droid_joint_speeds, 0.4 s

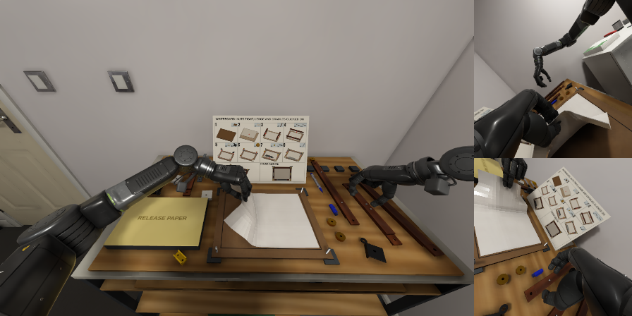R joints 62 82 -45 103 98 -65 -17, 462 -398 145, 0 0 -100, 82 57 0, 40, tips 15 19 125, 24 74 126, 7 75 125, -10 40 66, -22 39 60. L joints 74 30 -66 85 125 -60 -62, 478 -29 127, -9 -48 -87, 15 86 -49, 0, tips 15 -35 123, 23 -46 123, 6 -43 123, -10 -43 56, -22 -41 51. Torso joints 228. Base. Head 0 30. Camera 135 -2 532, 81 0 -59, 0 -100 0

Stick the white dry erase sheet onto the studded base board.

[0.00, 0.00, 0.00, 0.00, 0.00, 0.00, 0.00, 0.58, 0.000, 0.000, 0.000, 0.000, 0.000, 0.000, 0.000, 0.000, 0.000, 0.000, 0.000, 0.000, 0.000, 0.000, 0.000, 0.01, -0.04, -0.01, 0.00, -0.02, 0.03, 0.04, 1.00, 0.000, 0.000, 0.000, 0.000, 0.000, 0.000, 0.000, 0.000, 0.000, 0.000, 0.000, 0.000, 0.000, 0.000, 0.000, -0.001, 0.000, 0.000, 0.000, 0.00, 0.00]
